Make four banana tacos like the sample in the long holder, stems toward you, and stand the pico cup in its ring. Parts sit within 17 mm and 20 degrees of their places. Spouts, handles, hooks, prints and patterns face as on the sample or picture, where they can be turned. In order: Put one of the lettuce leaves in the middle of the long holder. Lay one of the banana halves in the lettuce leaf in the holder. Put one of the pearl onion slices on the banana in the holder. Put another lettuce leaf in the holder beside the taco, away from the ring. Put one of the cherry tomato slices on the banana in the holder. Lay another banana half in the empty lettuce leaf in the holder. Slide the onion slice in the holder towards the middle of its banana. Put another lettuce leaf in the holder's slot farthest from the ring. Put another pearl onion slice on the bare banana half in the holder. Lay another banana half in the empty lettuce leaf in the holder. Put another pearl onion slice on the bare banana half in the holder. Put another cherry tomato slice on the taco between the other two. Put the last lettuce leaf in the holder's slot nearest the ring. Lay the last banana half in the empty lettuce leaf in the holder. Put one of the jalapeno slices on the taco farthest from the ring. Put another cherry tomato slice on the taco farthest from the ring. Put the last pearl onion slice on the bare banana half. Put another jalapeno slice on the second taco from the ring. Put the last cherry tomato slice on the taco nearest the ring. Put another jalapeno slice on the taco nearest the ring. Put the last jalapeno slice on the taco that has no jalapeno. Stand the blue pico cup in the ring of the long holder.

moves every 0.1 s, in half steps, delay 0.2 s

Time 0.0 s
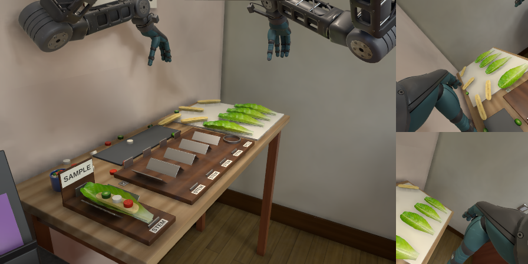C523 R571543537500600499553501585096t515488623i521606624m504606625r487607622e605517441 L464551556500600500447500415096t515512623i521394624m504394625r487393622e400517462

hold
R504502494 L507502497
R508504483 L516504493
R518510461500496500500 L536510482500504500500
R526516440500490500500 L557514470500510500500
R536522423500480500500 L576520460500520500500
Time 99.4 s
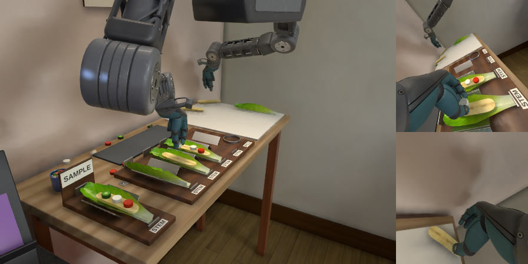C523 R519600650513599504474500597045t515517624i524577625m506577625r490541566e587528568 L485600469500600500471500404016t515470624i524440625m506439625r490459559e470528360

R504552500
R507566501
R505566502
R503554501e477512497
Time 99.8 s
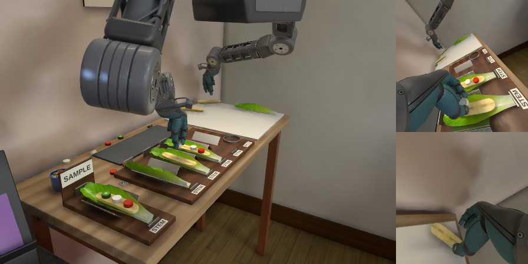C523 R520609650513599503474500597045t515517624i524577625m506577625r490541566e584531567 L485600469500600500471500404016t515470624i524440625m506439625r490459559e470528360

R500540500
R502530499
R500518500
Li499504499m500502500r500500499
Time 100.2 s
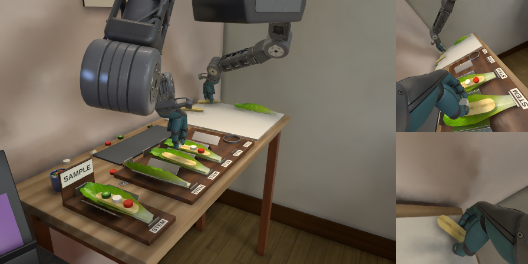C523 R521618650513599504474500597045t515517624i524576625m506577625r490541566e580533566 L485600469500600500471500404016t515470624i524440625m506439625r490459559e470528360

hold
R502508495i501503501
R502506495i501504501 L499502498
R502498495 L499512498
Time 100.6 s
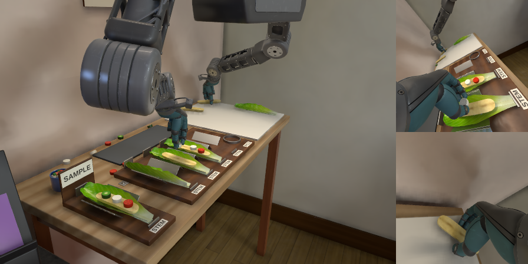C523 R520618651513599504474499597045t515516624i523575625m506577625r490541566e580533566 L485600469500600500471500404016t515470624i524440626m506439625r490459559e470528360

R503490497t500506500i500496501m500494500 L501526497
R502494499t500512500i500488500m500488500 L501534497
R501500502t500512500 L500534500
R500506500t500504499i500497499m500498499 L498530501
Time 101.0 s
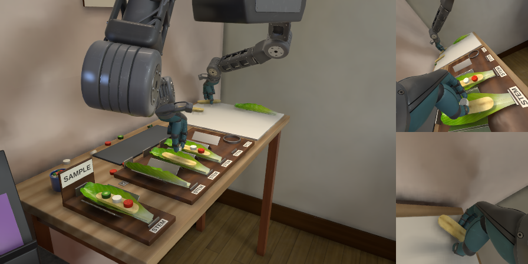C523 R521617650513599504474500597036t515521624i524572626m506572625r490541566e581533566 L485604469500600500471500404016t515470624i524440626m506439626r490459559e471529361

Rt500505499i500499499m500499499r500500497 L500526500t501495499m500502499
L502516499t500498500i500501500m500501500
Rt501506499i500497500m500497500r500500497 L502508499t500501500i500499500m500499500
Rr500500497 Lt500503500i500496500m500496500
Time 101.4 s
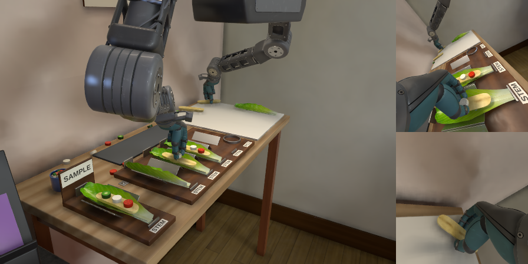C523 R521618650513599504474500597028t515525624i524568625m506568625r490541564e580533566 L485610469500600500471500404016t515471625i524440626m506439625r490459559e471530362

Lt500505500i500495500m500494500
Rm500497499r500500497 Lt500507500i500491500m500492500r500501503
R499500498r500501498 Lt500503500i500493500m500495500r500501505
R500496500 L499496498i500496500r500501506
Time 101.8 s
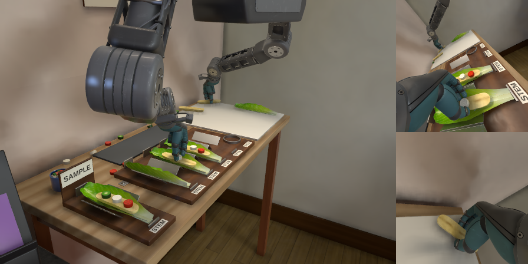C523 R521618650513599504474500597027t515526624i524567626m506568625r490541560e580533566 L485610469500600500471500404027t515475625i524435626m506433626r490459559e471530362

R500492500 L499490498
R500484500 L497482499r500500503
R500472500 L497474499t500494500i500505500m500505500
R497450499 L486464489500502500500t500494499i500504499m500503499r500500501
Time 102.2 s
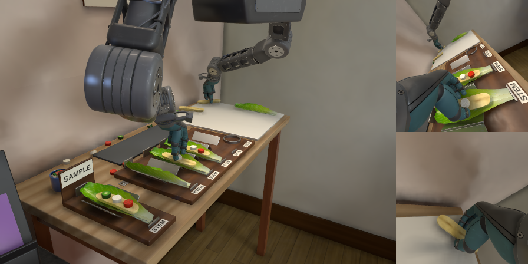C523 R521616650514599503474500597027t516526624i524567626m506567625r490542559e581533566 L485608468500600500471500404031t515476625i524430626m506430626r490460565e471530362

R497432493 L472456477500508500500t500495500i500505500m500505500e460464478
R492430473500494500500 L454468461500518500500t500496499i500503499m500502499
R488442453500486500500 L445484450500528500500t500501500i500499500m500499500
R485466437500476500500 L440496448500530500500t499500500i500501500m500501500
